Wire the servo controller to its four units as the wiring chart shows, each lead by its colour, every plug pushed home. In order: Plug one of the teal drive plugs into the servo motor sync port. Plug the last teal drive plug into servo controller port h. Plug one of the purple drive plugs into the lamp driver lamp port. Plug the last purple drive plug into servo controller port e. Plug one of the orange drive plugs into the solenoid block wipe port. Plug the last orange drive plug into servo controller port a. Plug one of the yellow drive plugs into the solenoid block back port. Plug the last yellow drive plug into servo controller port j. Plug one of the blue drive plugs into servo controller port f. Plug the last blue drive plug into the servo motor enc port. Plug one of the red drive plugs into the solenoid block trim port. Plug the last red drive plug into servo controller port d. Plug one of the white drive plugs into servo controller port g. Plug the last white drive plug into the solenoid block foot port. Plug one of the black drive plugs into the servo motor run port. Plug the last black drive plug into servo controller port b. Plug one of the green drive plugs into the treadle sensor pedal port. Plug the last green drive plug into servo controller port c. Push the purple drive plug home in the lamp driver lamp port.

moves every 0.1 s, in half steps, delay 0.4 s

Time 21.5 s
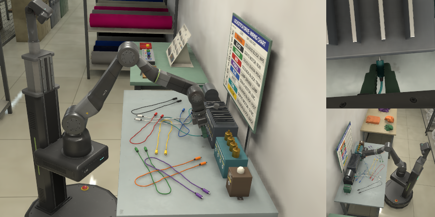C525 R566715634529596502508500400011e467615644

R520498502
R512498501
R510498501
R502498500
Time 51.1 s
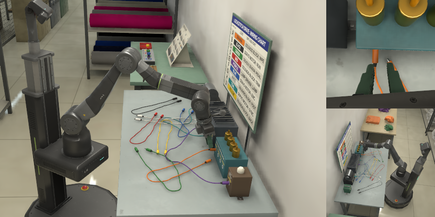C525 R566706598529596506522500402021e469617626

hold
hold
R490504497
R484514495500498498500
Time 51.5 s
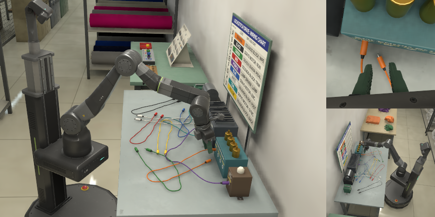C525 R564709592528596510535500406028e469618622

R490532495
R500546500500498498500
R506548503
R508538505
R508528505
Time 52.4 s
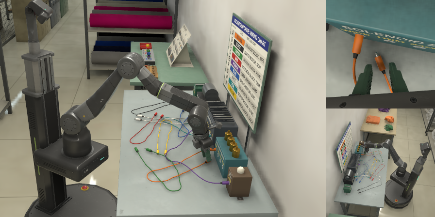C525 R564720592529595511536500407028e473621621

hold
hold
hold
hold
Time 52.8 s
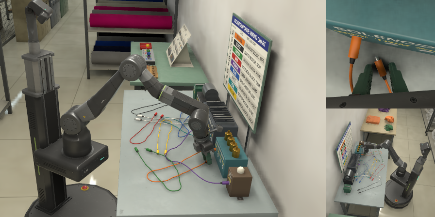C525 R565724592528595511536500407028e475623621

hold
hold
R494486499
R490468497
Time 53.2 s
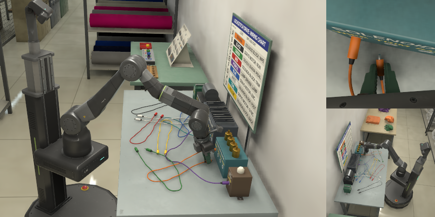C525 R565724592528595511536500407011e475623621

R482444496
R476430502
R471428525500502500500
R472440558500504500500
R476458586500506500500
R478474602500508502500
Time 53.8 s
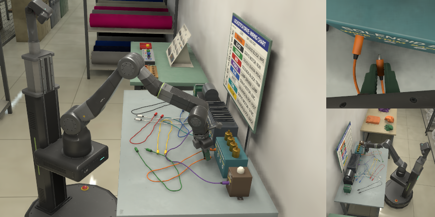C525 R563718592529595511536500407011e471620621

R482486609500508502500
R483494613502510500500
R485498613502510500500
R484498611500510500500
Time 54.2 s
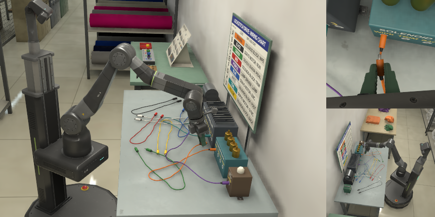C525 R558705603529595510533499406011e461611628

R484498611500512500500
R484496611502512500500
R486498611502510500500
R486498611500510500500
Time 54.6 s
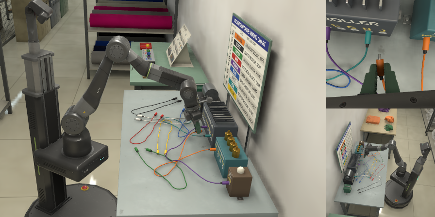C525 R555703628529595508526500403011e456607639

R487500611500510500500
R490504610502508500500
R498510606502508500500
R507518599500508500500
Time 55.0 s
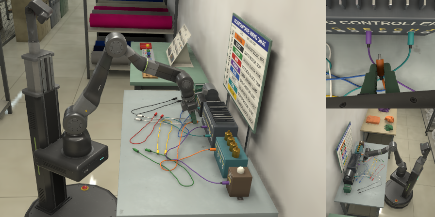C525 R552703653529595505518500402011e452606649

R521530574
R530536543502502500500
R533534517
R526526504
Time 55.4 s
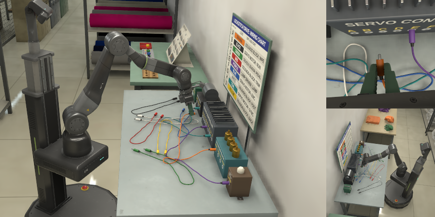C525 R551704677529596503510500401011e452607660

R518518500
R510510499
hold
hold
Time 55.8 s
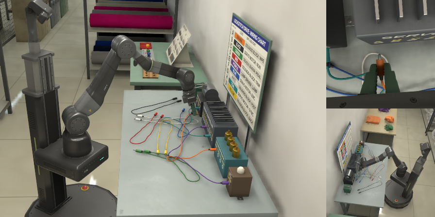C525 R557712688529596502508500400011e460614667

hold
hold
hold
hold
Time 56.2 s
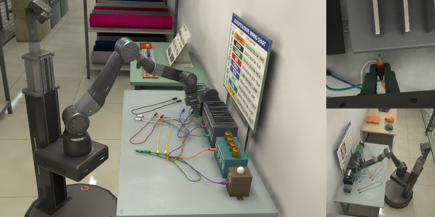C525 R560715688529596502508500400011e463616668

hold
R500496500
R502496500
R504498498
R508498499
R512498501
R514498501
R518498502
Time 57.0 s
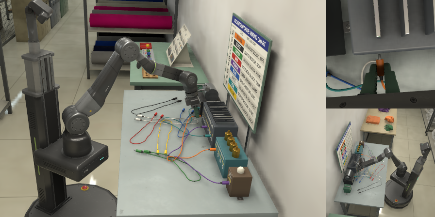C525 R561715688529596502508500400011e463616668

R522498502500500496500
R520498502
hold
R506498501
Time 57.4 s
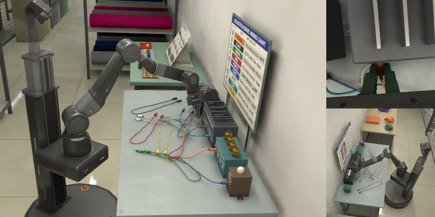C525 R563714689528596502508500400011e465618668

R500498500
R498498500
hold
hold
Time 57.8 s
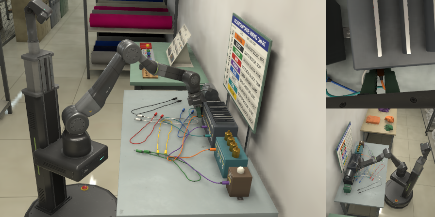C525 R564715689528596502508500400011e466619668

R500498500500500500510
hold
hold
hold
hold
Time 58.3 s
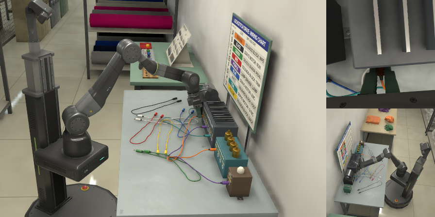C525 R564715689529596502508500400011e465618668

hold
R494490497
R490476497
R481464490500504500500
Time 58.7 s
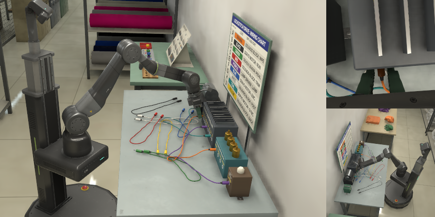C525 R564715689529596502508500400021e466618668

R470456479500510500500
R460458456500522500500
R451468427500536500500
R445482406500550500500
R443490398500562500500
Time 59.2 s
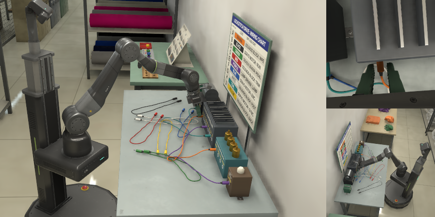C525 R561709687529596501506500400021e461614666

R443498396500568500500
R445502396500570500500
R447504399498572500500
R447504399498572500500
